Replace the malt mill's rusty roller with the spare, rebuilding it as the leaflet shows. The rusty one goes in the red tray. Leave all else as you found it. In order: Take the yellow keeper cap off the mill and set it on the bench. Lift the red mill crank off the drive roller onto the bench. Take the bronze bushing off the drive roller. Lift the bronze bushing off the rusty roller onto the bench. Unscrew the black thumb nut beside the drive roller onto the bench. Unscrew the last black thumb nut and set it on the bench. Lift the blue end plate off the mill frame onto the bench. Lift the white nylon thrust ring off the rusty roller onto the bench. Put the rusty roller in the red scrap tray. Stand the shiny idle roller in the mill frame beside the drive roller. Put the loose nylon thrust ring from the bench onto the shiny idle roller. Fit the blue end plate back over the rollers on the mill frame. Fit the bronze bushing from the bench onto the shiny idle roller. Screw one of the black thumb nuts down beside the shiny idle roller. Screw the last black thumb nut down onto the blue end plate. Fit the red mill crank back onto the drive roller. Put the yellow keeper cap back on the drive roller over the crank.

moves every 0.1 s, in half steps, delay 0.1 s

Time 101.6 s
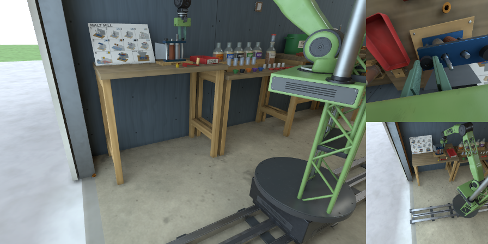C523 R497517652500600500413500450027e566393582

R501500499500500500510
R501500499500500500506
hold
hold
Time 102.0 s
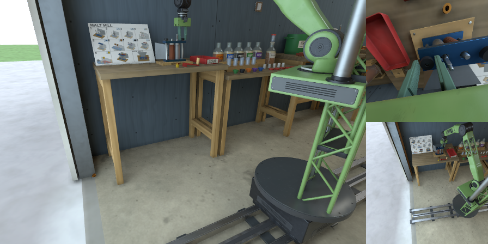C523 R497517652500600500414500450033e566393582

R500500500500512500500
R500500500500542500500
R500500500500568500500
R500500500500578500500
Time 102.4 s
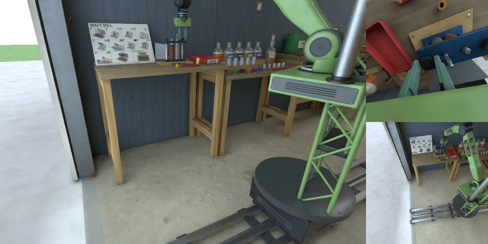C523 R497517652500600500405500470033e566393582

R500500500500578500500
R499500501500578500500
R499500501500578500500
R500500500500578500500
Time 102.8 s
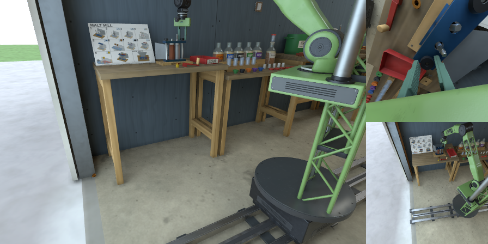C523 R497517652500600500404500529033e566393582

R501500499500580500500
R500500500500580500500
R500500500500578500500
R500500500500578500500
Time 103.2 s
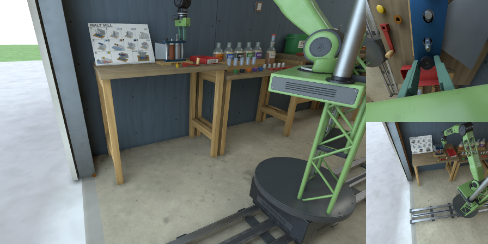C523 R497517652500600500439500579033e566393582

R500500500500580500500
R500500500500580500500
R500500500500578500500
R500500500500578500500
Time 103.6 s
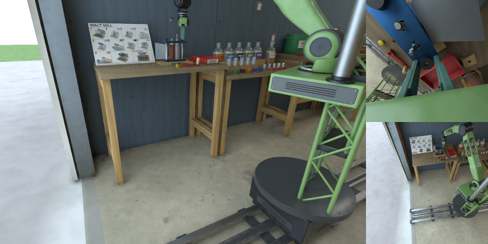C523 R497517652500600500495500600033e566393582

R500500500500578500500
R500500500500578500500
R500500500500578500500
R500500500500580500500
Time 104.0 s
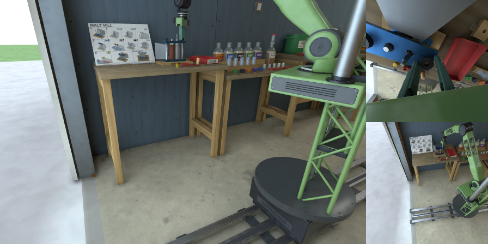C523 R497517652500600500553500585033e566393582

R500500500500580500500
R500500500500578500500
R500500500500578500500
R500500500500578500500
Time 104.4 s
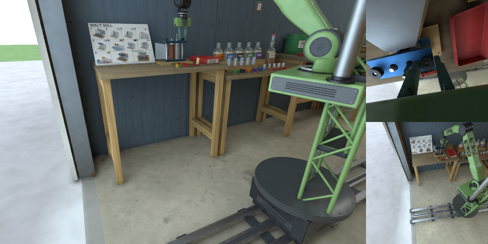C523 R497517652500600500592500540033e566393582

R500500500500578500500
R500500500500580500500
R500500500500580500500
R500500500501578501500
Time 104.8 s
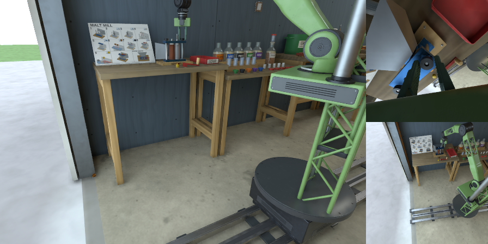C523 R497517652500600500598500479033e566393582

R500500500501578501500
R500498500500578500500
R500500500500578500500
R500500500500580500500
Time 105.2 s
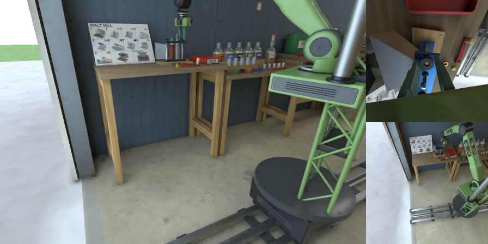C523 R497517652500600500569500428033e566393582

R500500500499580501500
R500500500499578501500
R500500500500578500500
R500500500500578500500
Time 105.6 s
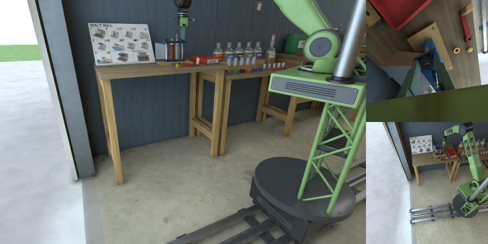C523 R497517652500600500515500401033e567393582

R500500500500578500500
R500500500500580500500
R499500499500564500500
R500500500500532500500
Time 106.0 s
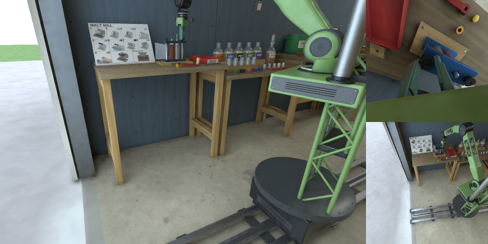C523 R497517652500600500457500410033e567393582

hold
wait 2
R500500500500500500467
hold
hold
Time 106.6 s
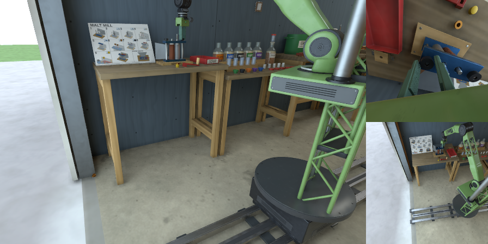C523 R497517652500600500449500414033e566393582

hold
hold
hold
R500500500500484500500
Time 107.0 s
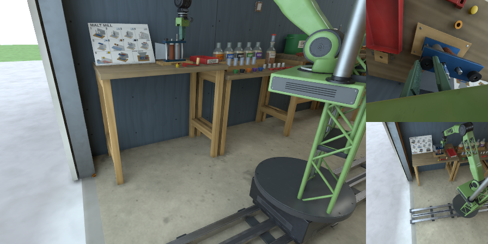C523 R497517652500600500449500414027e566393582

R500500500500452500500
R500500500500428500500
R500500500500422500500
R500500500500422500500
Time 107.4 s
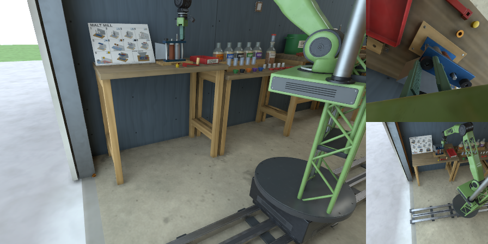C523 R497517652500600500479500402027e567393582

R500500500500422500500
R500500500500420500500
R500500500500420500500
R500500500500422500500
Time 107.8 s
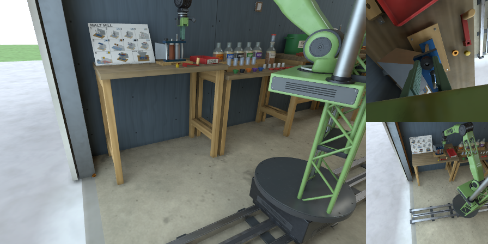C523 R497517652500600500539500408027e567393582

R500500500500422500500
R500500500500420500500
R500500500500420500500
R500500500500422500500
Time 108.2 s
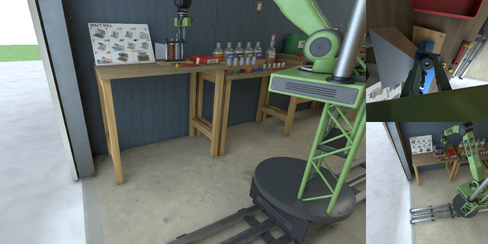C523 R497517652500600499585500447027e566393583

R500500500501422501500
R500500500501420501500
R500500500500420500500
R500500500500422500500
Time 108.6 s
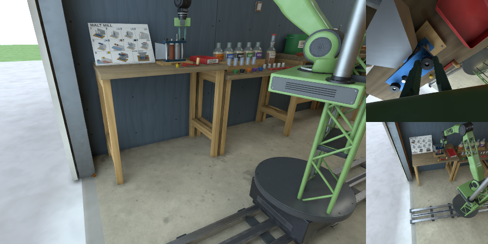C523 R497517652500600499600500505027e566393583

R500500500501422501500
R501500499501420501500
R501500499500420500500
R501500499500422500500
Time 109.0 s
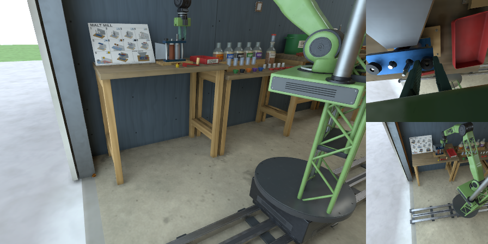C523 R497517652500600500579500561027e566393582

R501500499500422500500
R501500499500420500500
R501500499500420500500
R501500499500422500500
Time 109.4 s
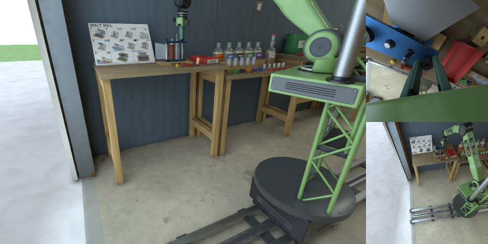C523 R497517652500600500529500596027e566393582

R501500499500422500500
R501500499500422500500
R500500500500420500500
R500500500500420500500
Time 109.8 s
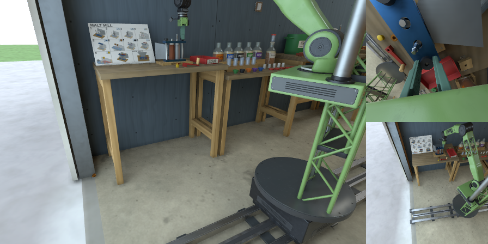C523 R497517652500600500470500595027e566393582

R500500500500422500500
R500500500500422500500
R500500500500420500500
R500500500500420500500
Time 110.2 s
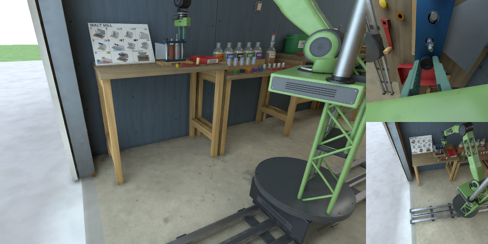C523 R497517652500600500421500561027e566393582

R500500500500422500500
R500500500500422500500
R500500500500420500500
R500500500501420501500
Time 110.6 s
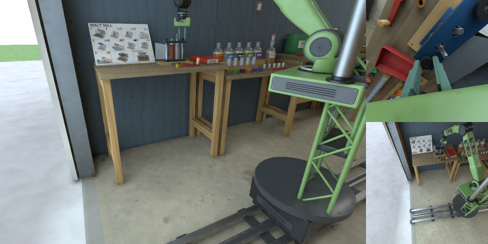C523 R497517652500600500400500504027e566393582

R500500500501422501500
R500500500500442500500
hold
R500500500500496500500
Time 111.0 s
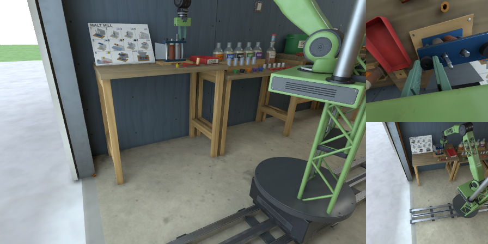C523 R497517652500600500412500452027e566393582

hold
R500500500500500500510
R500500500500500500506
hold
